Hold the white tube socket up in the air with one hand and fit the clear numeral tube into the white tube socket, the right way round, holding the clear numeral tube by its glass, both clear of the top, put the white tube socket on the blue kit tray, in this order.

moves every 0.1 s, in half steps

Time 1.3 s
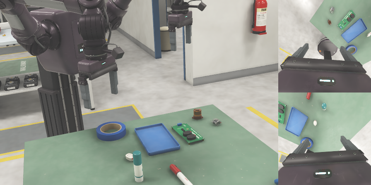C522 R465596481500600500443500418110e396515513 L534584575500600500442500418110e506509647

R500498503 L500500503
R500504503 L498504504
R498516504e507520499 L498516504e501520494
R498532504e507536499 L500534503e501538494
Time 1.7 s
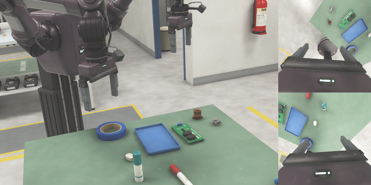C522 R464599481500600500443500418110e396516512 L534587575500600500442500418110e507510647

R500544503e507544499 L500546503e503546495
R500548503e508544497 L500548503e506546495
R498544504e506542498 L500544503e503544495
R498538504e507540499 L498538504e501542494
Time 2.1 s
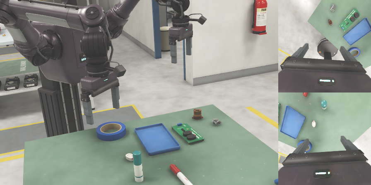C522 R465610481500600500443500418110e396526512 L534597575500600500442500418110e507520647

R500534503e508540501 L498536504e499542496
R500528503e510538503 L498530504e495538494
R500514503e508526504 L500516503e494526492
hold
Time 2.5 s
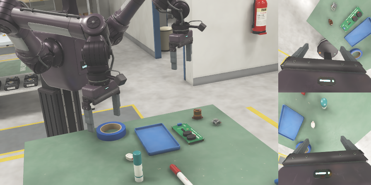C522 R465615481500600500443500418110e396533513 L534603575500600500442500418110e507527647

hold
hold
hold
L492502493497506502460
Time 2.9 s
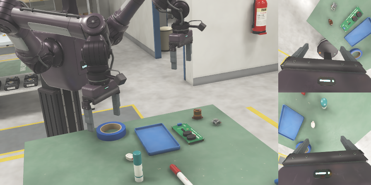C522 R465615481500600500443500418110e396533513 L534603575500600500442500419110e506527647

L485502481495514504460
L475504466492524506460
L469506455491530507500
L467510452489532509460
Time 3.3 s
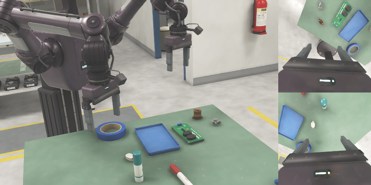C522 R465615481500600500443500418110e396533513 L529604566494600495428492431083e507529644

L466510451488534507470
L466512451488534507500
L466512451486532508500e502514473
L467516452485532507500
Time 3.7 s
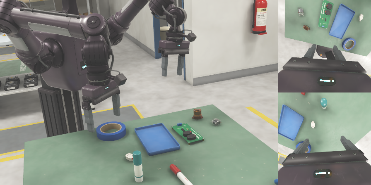C522 R465615481500600500443500418110e396533513 L522607555486598488414482453060e508531639

L467516452485532504500
L467518452485532504500
L466520451484532505500
L467522452483532504500
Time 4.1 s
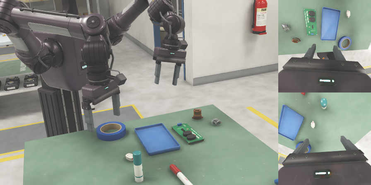C522 R465615481500600500443500418110e396533513 L514611543479596481406475478060e510536634

L467522452483532504500
L467524452483530504500
L466526451481530502500
L466528451480530501500e501524469
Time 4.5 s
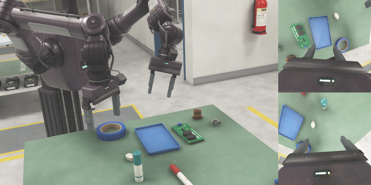C522 R465615481500600500443500418110e396533513 L507617531472593475404472504060e511541628

L467530452480530501500
L467530452480530501500
L469532451480530501500
L467534452479528499500
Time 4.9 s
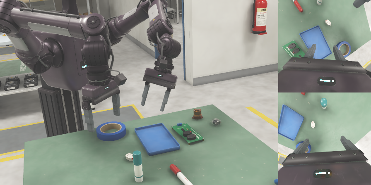C522 R465615481500600500443500418110e396533513 L500625520465588469408475530060e511547621

L467536452477528500500
L467538452477528500500
L467540452478528497500
L467540452476526496500
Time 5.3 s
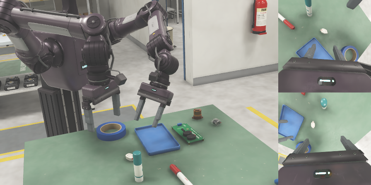C522 R465615481500600500443500418110e396533513 L493633508459583463417483553060e510556614

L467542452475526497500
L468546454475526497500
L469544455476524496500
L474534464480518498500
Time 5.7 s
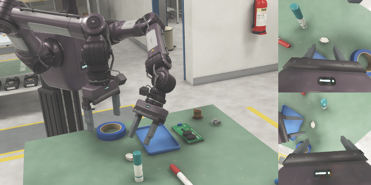C522 R465615481500600500443500418110e396533513 L487643497453577457429496570060e507567606

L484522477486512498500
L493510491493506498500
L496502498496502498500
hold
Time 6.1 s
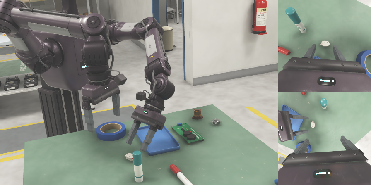C522 R465615481500600500443500418110e396533513 L485646494452575455432500573060e505571603

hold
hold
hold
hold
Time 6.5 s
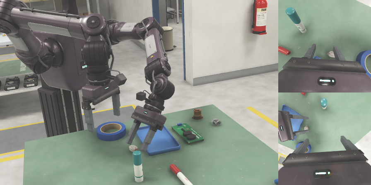C522 R465615481500600500443500418110e396533513 L485646494452575455432500573060e505571603

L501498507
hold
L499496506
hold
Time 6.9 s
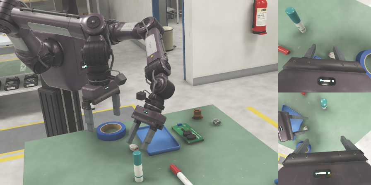C522 R465615481500600500443500418110e396533513 L485646495452575455432500573060e505571604

L498498504
L499498506500500500496
L500498516505502496500
L501496530508504491500
L500494548512506483500
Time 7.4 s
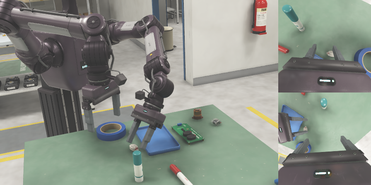C522 R465615481500600500443500418110e396533513 L485645498454578458433500574056e505568605

L501498558517508479500
L495508548516508482500
L490518529511506488500
L487526510506504495500
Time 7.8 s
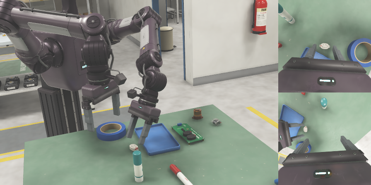C522 R464615481500600500443500418110e396533513 L484647507462587469437500577056e503561605

L486530498502502499460e489532480
L488524494500500500460
L493514498500500500460
L496506501499500498460
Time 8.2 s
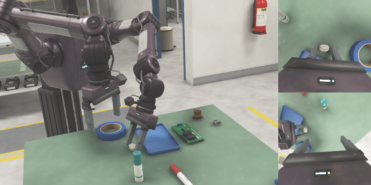C522 R465615481500600500443500418110e396533513 L482652506463588470437500578039e502565603

L497504502499500498490
L497504502500500500490
L497504502501500502490
hold
